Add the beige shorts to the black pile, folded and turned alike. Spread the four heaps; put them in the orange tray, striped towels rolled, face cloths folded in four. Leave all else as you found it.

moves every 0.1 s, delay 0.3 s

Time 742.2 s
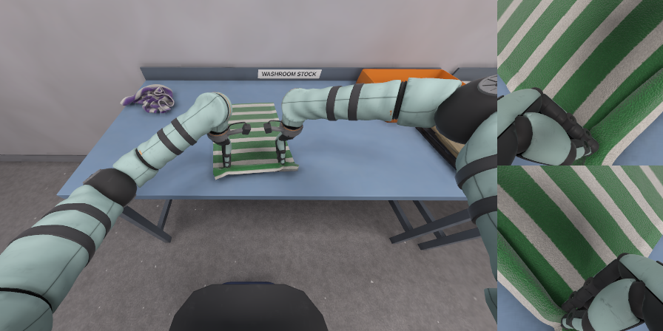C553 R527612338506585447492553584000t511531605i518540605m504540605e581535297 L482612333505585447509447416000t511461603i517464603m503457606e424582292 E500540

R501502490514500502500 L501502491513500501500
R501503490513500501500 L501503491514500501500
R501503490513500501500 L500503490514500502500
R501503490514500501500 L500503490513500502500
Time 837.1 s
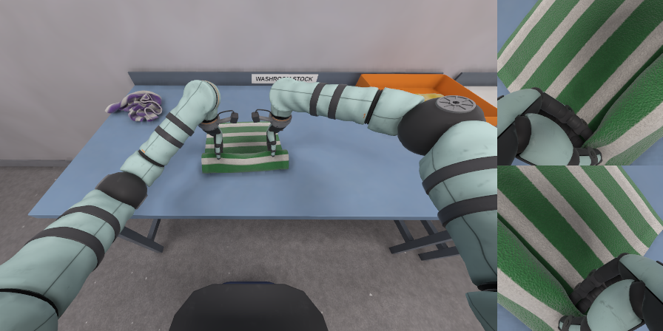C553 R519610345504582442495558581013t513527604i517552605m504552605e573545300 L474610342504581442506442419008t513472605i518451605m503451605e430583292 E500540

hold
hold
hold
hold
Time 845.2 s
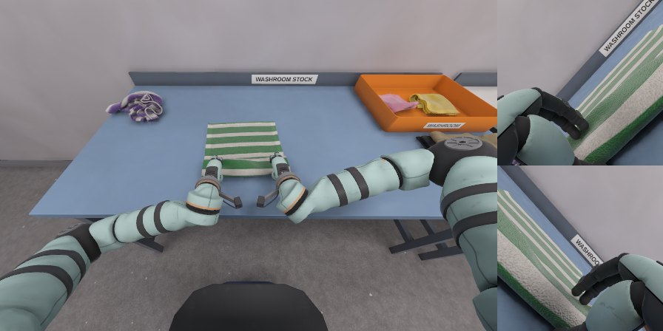C553 R520616332497587550494450587034t513515605i517562606m504562606e591559294 L475616330497587549505550413033t513484605i518437606m504438605e405602269 E500540

Rt501515496i500490497m500494498 Lt501487496i499510497m500506498
R499499500t502526490i500483493m500490496 L500499500t502475491i499517494m500510496
R499499500i499485494 L500500500t502475490i499517493
R500500500t501513495i499491497m500495498 Lt501485495i500510496m500505498
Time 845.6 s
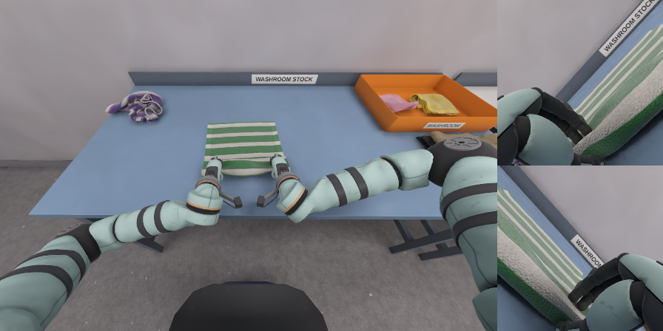C553 R520616333497587550494450586022t513521605i517555606m504555606e591560294 L474616330497587550505550413022t513479605i518445606m504445606e405602269 E500540

Rt501507498i499495499m500498500 L500499500t501492498i500507498m500502500
R500499500t501504499i500496499 L500500500t500496499i500504499m500501500
R500499501t501502500i501497500 Lt500498500i500503500
Rt500501500i501498500m500498500 L500500500t499500500m500501500
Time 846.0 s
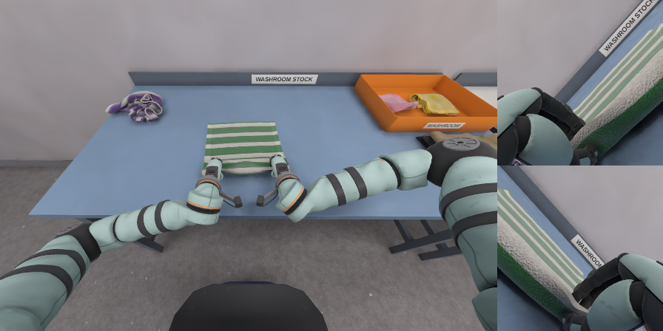C553 R520616333497587550494450586007t513531602i517549604m504551604e591560294 L474617330497587550505550413005t514468602i517451604m504450603e405602269 E500540

R500500500t500500501m500499500 Lt499501501i500502500m500501501
Ri500499500 Lt499501501
R500499499t500500501 Lt499501501i500501500
Rm500499500
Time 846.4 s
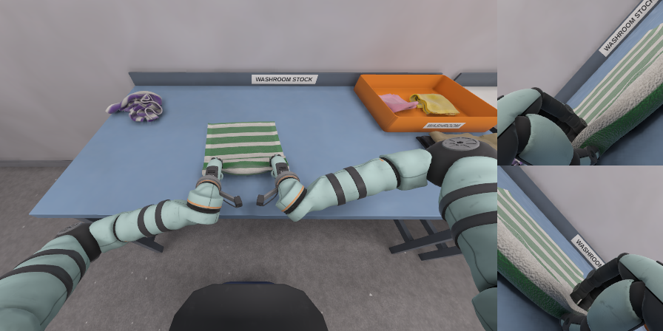C553 R520617334497587550494450586009t513529603i518550605m504550605e591560294 L474617331497587550505550413007t514470603i518451605m504450604e405602269 E500540

Lt499501500
hold
Rm500498500
hold
R500499500
hold
R499499500
Lt500501500
hold
R500499500499500500500 L499499500
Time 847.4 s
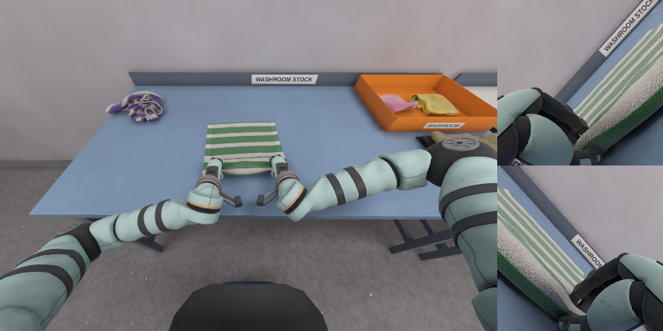C553 R520617334497587550494450586011t513526605i518550605m504550605e591560294 L474617331497587550505550413009t513472604i518451605m504451605e405602269 E500540

R500496501495500500500 L499496502496500499500
R500493503491500500500e499482503 L500493504491500499500
R500492505490500499500 L500491505490500499500e506495510
R500491505490500499500 L500491505490500500500e505493510
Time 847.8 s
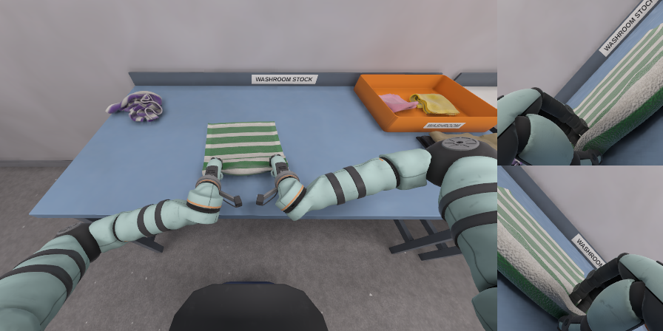C553 R520617334497587548494451587011t513526605i518550605m504550605e591560294 L474617331497587549505549413010t513473604i518451605m504451605e405602269 E500540

R499490504489500499500 L499491504490500500500e507494509
R500491504489500499500 L499491504489500499500e507495509
R500492506489500499500 L500492506489499499500
R499492508489500499500 L500492508489499499500
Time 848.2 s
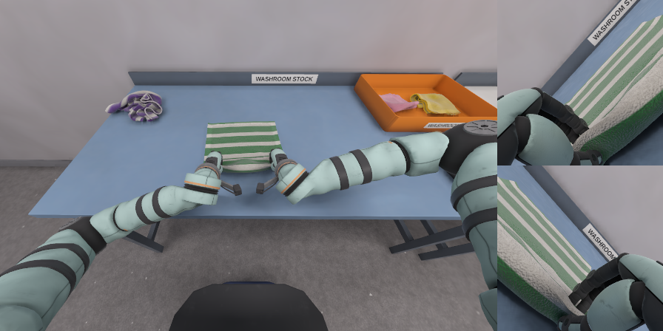C553 R520614336498594535494465594011t513526605i518550605m504549605e591552294 L474614333498594535506535406010t513474604i518451605m504451605e407600272 E500540

R499493508488500500500 L499493509488500499500
R500493508488500500500 L499493509488500499500
R500493509488500499500 L499493508488500500500
R499493509488500499500 L499493508488500500500
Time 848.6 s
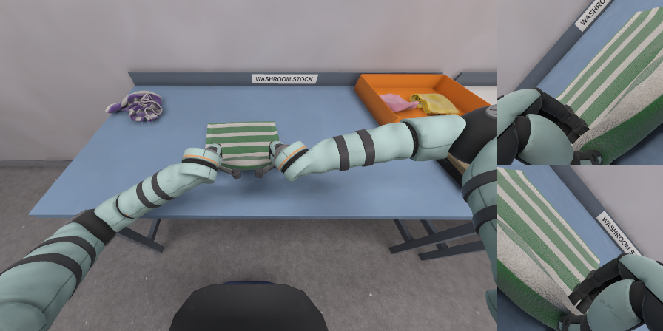C553 R520611338499598520494480598011t513526605i518550605m504549605e590544295 L474611335499598520507520402010t513474604i518451605m504451605e411598276 E500540

R499494509489500499500 L500494509489500499500
R499496509490500499500i500499500 L500496510490500499500
R499497510490500500500 L499497510490500499500
R500498510490500500500 L499497509490500499500
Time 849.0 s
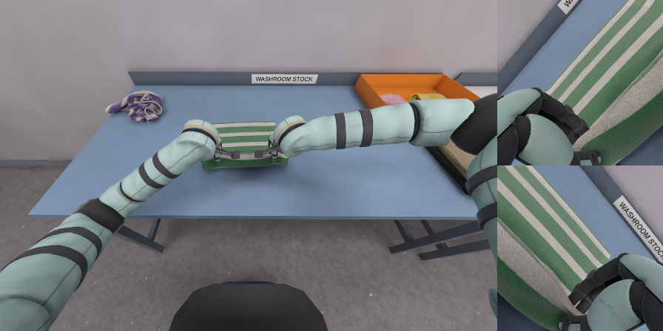C553 R520609342500600499494501600011t513526605i518549605m504549605e588540295 L474609339500600499507499400010t513474604i518451605m504451605e415595281 E500540

R500498510490500499500 L499497510490500499500
R499498510489500499500i500499500 L499497510490500500500
R499499512488500499500 L499500512489500500500
R499501514488500499500 L499502514488500499500
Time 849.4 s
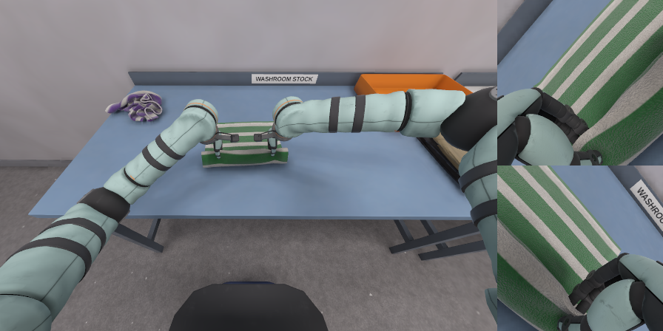C553 R519609346501599483494517598011t513526605i518549605m504549605e585539297 L474608343502598482507482402010t513474604i518451605m504451605e419590286 E500540

R499503515488500499500m500499500 L499502514487500499500
R499503514487500499500 L499502514488500499500
R500503512489500499500i500499500 L499503512490500499500
R499503510491500500500 L499503510491500499500
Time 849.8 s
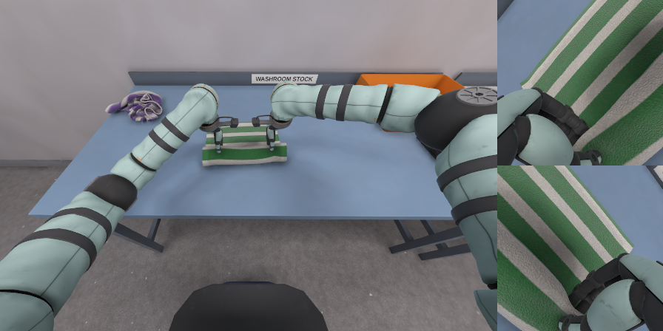C553 R519609352503593465494536593011t513526605i518549605m504549605e577541299 L473609349502593464506464407010t513474604i518451605m504451605e424584291 E500540

R499504509492500499500 L499504509492500500500
R500505508493500499500i500498500m500499500 L500504508493500500500
R500504506495500500500 L500503506495500500500
R500503504497500500500 L500502504497500500500
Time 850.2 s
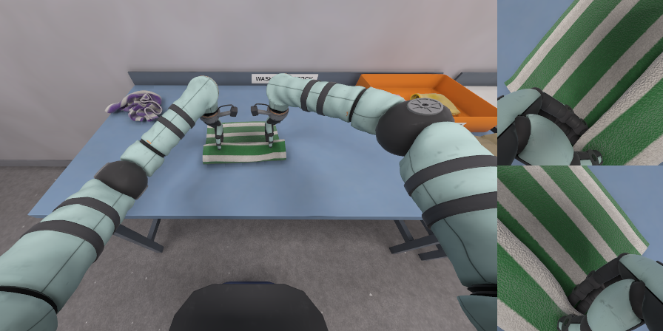C553 R518611357503586449494551586010t513526605i518549606m504549605e566547301 L473611354504586449505449414010t513474604i518451605m504451605e432578295 E500540

Rt500503499 L499501501
R500499498
L500498497501500500500
hold
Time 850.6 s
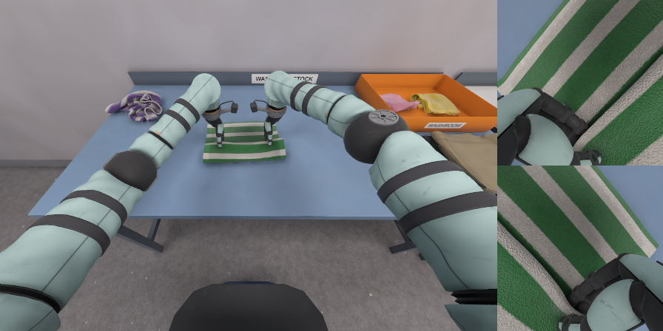C553 R518613360503581442494558581010t513526605i518548606m504548606e554552301 L473613357504581442505442419010t513474604i518451605m504451605e438573297 E500540

hold
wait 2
R501498496 L500497497
R502497495 L499497496
hold
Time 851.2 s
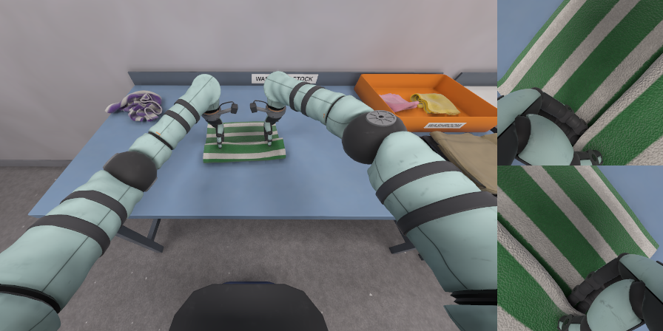C553 R518613361504582442494558582009t513527605i518548606m504548606e553552302 L473613357504582443505443418010t513474604i518451605m504451605e438573297 E500540

Rm500499500
hold
hold
R500499500502500500500 L500498501502500500500
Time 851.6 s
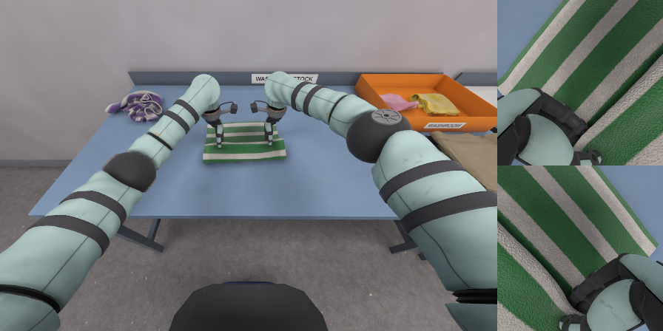C553 R519613360504582443494557582009t513527605i518548606m504548606e555552302 L472613357504582443505443418010t513474604i518451605m504451605e438574297 E500540

R500499503504500500500 L500498503504500500500
R500499503506500500500 L500499504506500500500
R500500503506500500500 L500500503506500500500
R501499501504500501500 L500499501504500500500
hold
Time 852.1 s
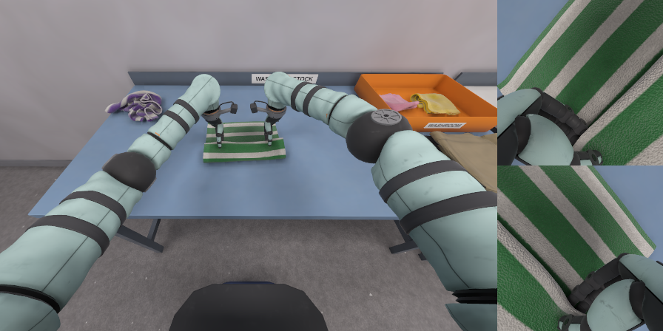C553 R518613361504583445494555583009t513527605i518548606m504548606e555552302 L472613358504583445505445417010t513474604i518451605m504451605e437574297 E500540

hold
hold
hold
hold
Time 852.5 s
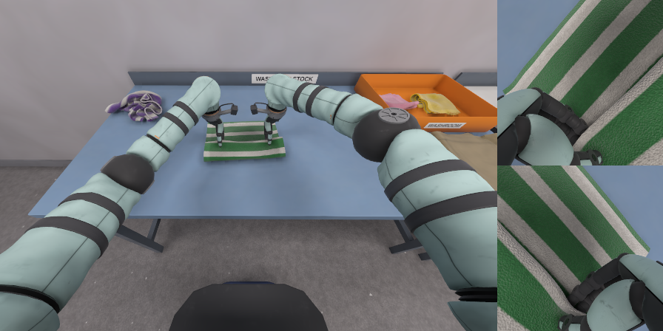C553 R518614363503587450494550586009t513527605i518548606m504548606e558551302 L473614360504587450505450413010t513474604i518451605m504451605e436575297 E500540

R500499499
hold
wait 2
R501498498501500499500t500501500i500501500m500501500 L499498498501500501500t500501501i500498501m500498501
R501497498502500500500t500492501i500510501m500511501 L499498499502500501500t499509501i500489501m499489501
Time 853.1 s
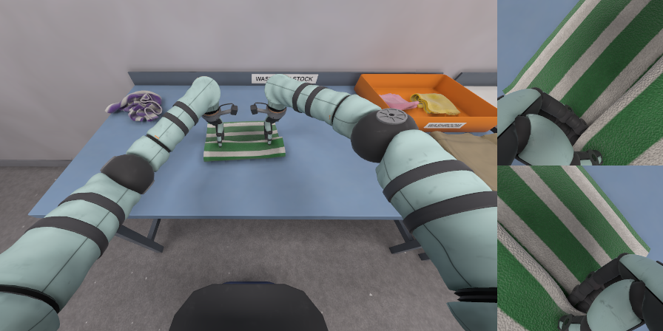C553 R518614363503586450494550586009t513527605i518548606m504548606e557551302 L473614360504587450505450413010t513474604i518451605m504451605e436575297 E500540

R500497499504500500500t500482500i500520500m500521500 L500498500503500500500t499517501i500479501m500481501
R500497500505501500500t500480500i500522499m500517499 L500497500504500500500t500519500i500478500
R501496500505500501500m500516498 L500496500506500500500m500485499
R500496500506500501500m500508499 L500495500507500500500i500493499
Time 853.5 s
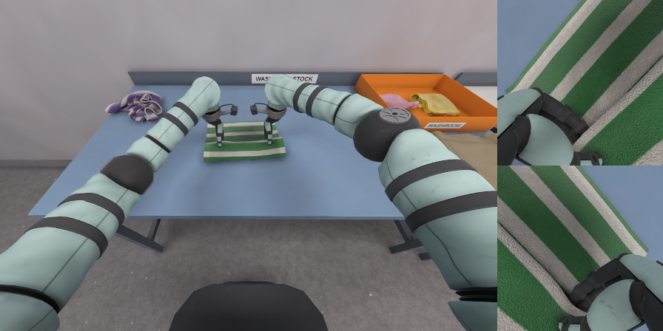C553 R518614363503588452494548587017t513524605i518553606m504554607e558551302 L472614360503588452506452413019t513478605i518446606m504446606e436575296 E500540

R500495501508500500500e507493500 L500495500507500501500
R500494501509500500500e508491499 L500494501509500501500
R500493500510500501500 L500494500510500500500
R501493500511500501500 L500494499510500500500
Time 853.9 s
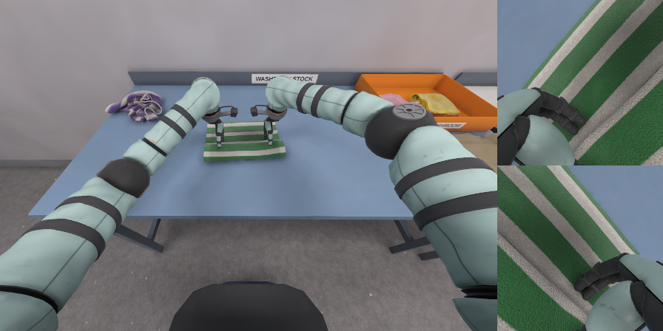C553 R518613364503592460494540591053t513507605i518572605m504572605e562549302 L472613361503592460506460409053t513494605i518427606m504428605e433577295 E500540

R501493500511500501500 L500492500511500501500
R500491500511500501500 L500492500512500501500
R500490498512500501500 L500490498512500500500
R500489496513500501500 L500489496513500500500
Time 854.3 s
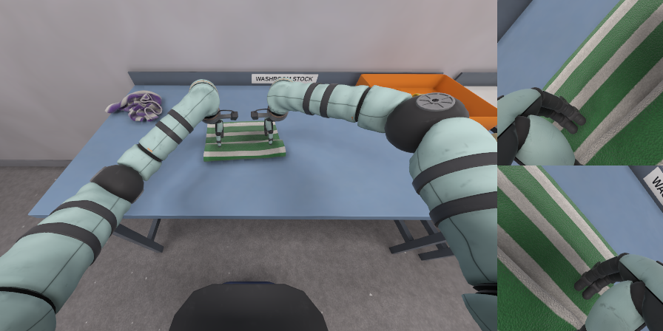C553 R518611366502597475494525597055t513506605i518573605m504573605e568544301 L472611363502597475506475403055t513494605i518427605m503427605e429580294 E500540

R500487493513500501500 L500487493513500501500
R500487491512500501500 L500487491512500501500
R500492493507500501500 L501492493507500500500
L500497497502500500500
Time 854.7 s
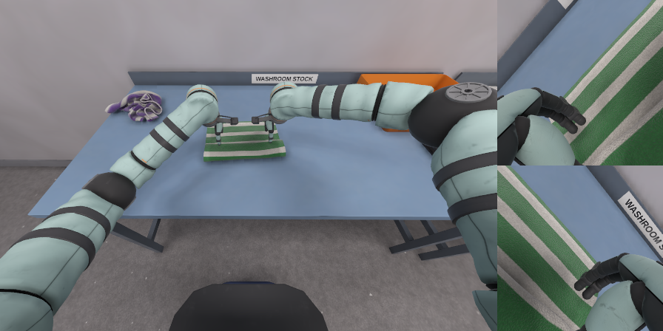C553 R518607366501600494493506600055t513506605i518573605m504573605e574540300 L472607362501600494506494400055t513495605i518427605m503427605e424583291 E500540

R501499500500500500500
hold
hold
R500498498
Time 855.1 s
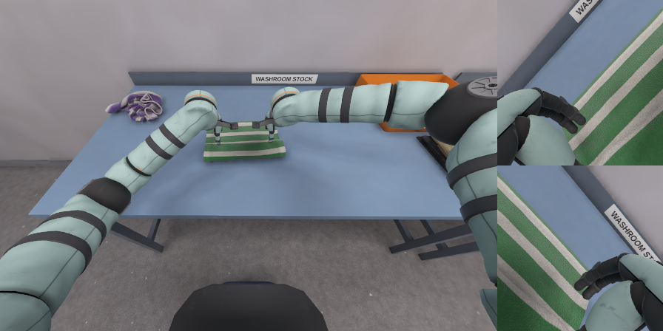C553 R518605365500600503494497600055t513506605i518573605m504573605e578537299 L472605361500600504506504400055t513495605i518427605m503427605e420585289 E500540

hold
R499498498
hold
hold
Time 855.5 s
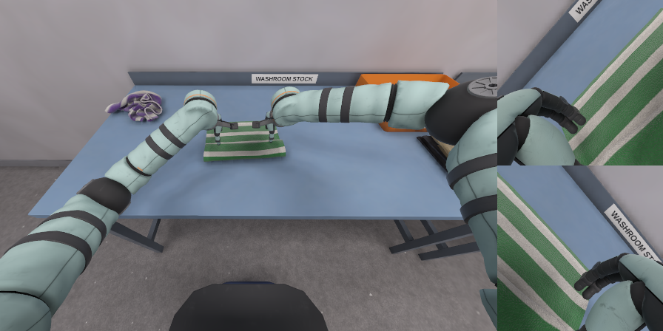C553 R518605364500600503494497600055t513506605i518573605m504573605e578537298 L472605361500600503506503400055t513494605i518427605m503427605e420585289 E500540

hold
R501498492507500500500t500499500i500501500m500501500 L501497492507500501500t500501500i500499500m500499500
R502497485514500500500 L501496485514500501500
R501496481516500501500e512501496 L501496482516500501500
R501497481516500501500 L501497482516500501500
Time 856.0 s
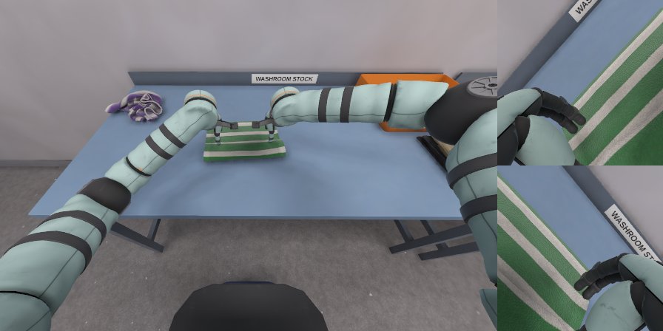C553 R518605364500600503494497600055t513506605i518573605m504573605e578537298 L472605361500600503506503400055t513495605i518427605m503427605e420585289 E500540

R501500483515500501500 L501500483515500501500
R501503484514500501500 L501503483514500501500e489511487
R501504483514500501500 L501503483514499501500e489510487
R501504484514500501500 L501503484513500501500
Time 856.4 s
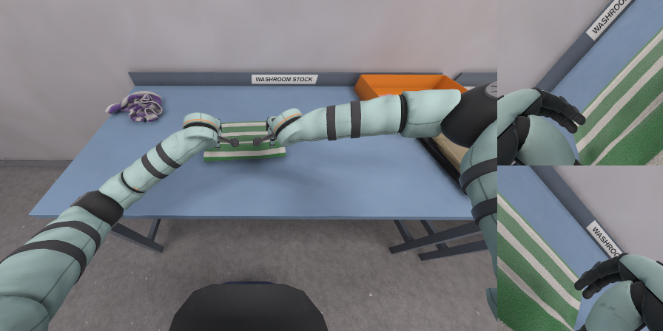C553 R519604358499597526494474596056t513505605i518573605m503573605e584538297 L473604355498596526506526404056t513495605i518426605m503426605e415592283 E500540

R501502489509500501500 L501501490508500500500
L500500496503500500500
hold
hold
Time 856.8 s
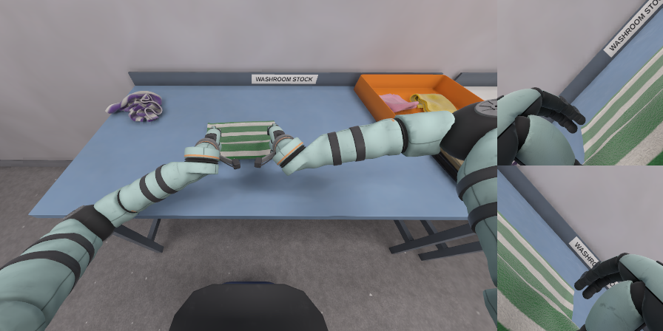C553 R519605352497589546494454588056t513505605i518573605m503573605e588545296 L473605349497589546506546411057t513495605i518426605m503426605e410597277 E500540

hold
R500498499
hold
R500498500 L501498500
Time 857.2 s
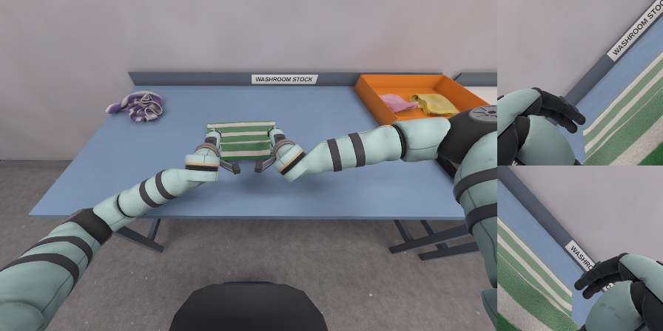C553 R519606351497587548494452587056t513505605i518573605m503573605e588546296 L473606348497587548506548413056t513495605i518426605m503426605e409597276 E500540

hold
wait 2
R500499498 L500498498
R500499496 L500498496 B502500500
R500498494 L500499494 B505500500
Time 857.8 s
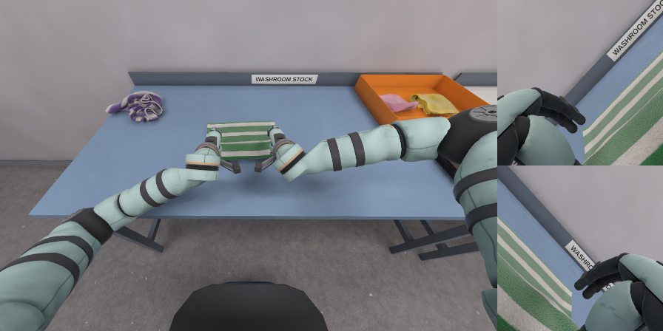C553 R519605352497588548494452587056t513505605i518573605m503573605e588546296 L473606349497588548506548413056t513495605i518426605m503426605e410597276 E500540

R500499493 L500499493 B507500500
R500500491e500498500 L500499491 B509501500
R501498488 L500499488 B511501500
R500498486 L500499486 B513500500
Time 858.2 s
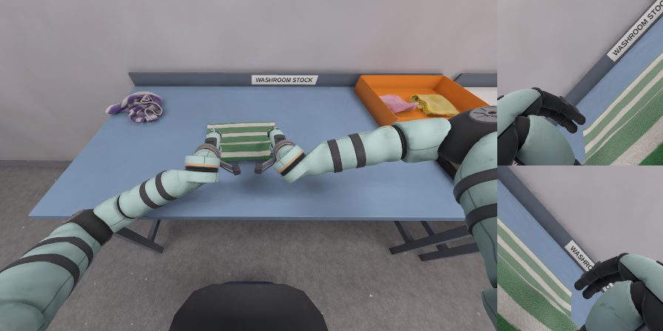C553 R519605350497587548494451587056t513505605i518573605m503573605e588546296 L473605347497587548505549413056t513495605i518426605m503426605e410598276 E500540

R501499485 L501498485 B514500500
R501499485 L502498485 B515501500
R501498484 L501499485e500505496 B515501501
R500499484 L500499485e499504496 B515501501
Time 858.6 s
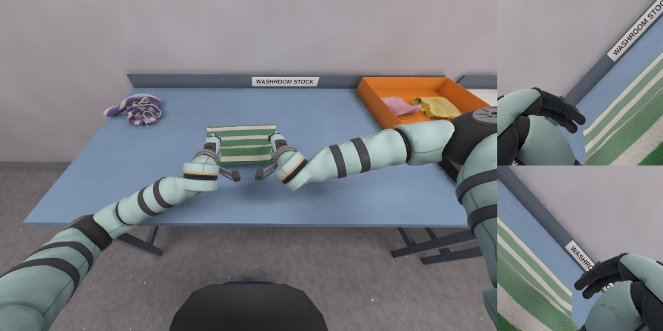C553 R519606345497587548494451587056t513505605i518573605m503573605e589546295 L474606342497587548505549413056t513495605i518426605m503426605e410600273 E500540

R500499485 L500498484e501505495 B514500500
R501498486 L501498485e501505495 B513500500
R501498486 L502499487 B512501500
R500498488 L501499489 B511501500
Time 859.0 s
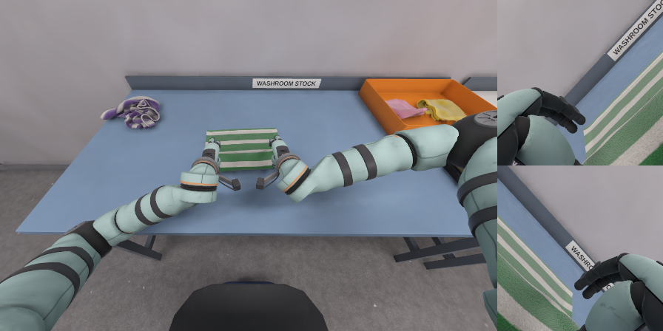C553 R520605338497587548494451587056t513505605i518573605m503573605e591547294 L474605335497587548505549413056t513495605i518426605m503426605e409603270 E500540

R500499491e497498501 L500499490 B509500500
R500499493e498498501 L500499492 B507500500
R500498494 L500498495 B505500500
L500498497
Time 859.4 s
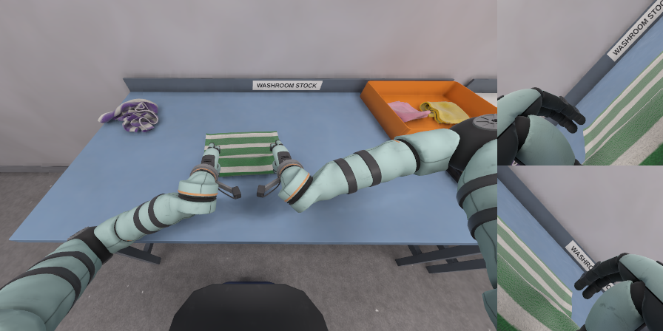C553 R520605333497587548494452587056t513505605i518573605m503573605e591549294 L474605330497587548506549413056t513495605i518426605m503426605e410605268 E500540

hold
hold
L500498499
R500499499
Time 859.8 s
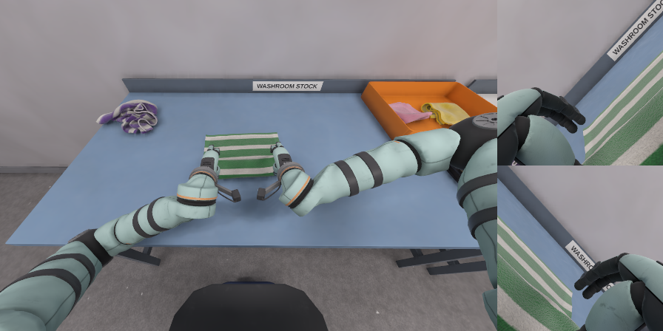C553 R520605331497588548494452587056t513505605i518573605m503573605e591548294 L474605328497588548505548413056t513495605i518426605m503426605e410606267 E500540

hold
hold
hold
R500504498 L500504498
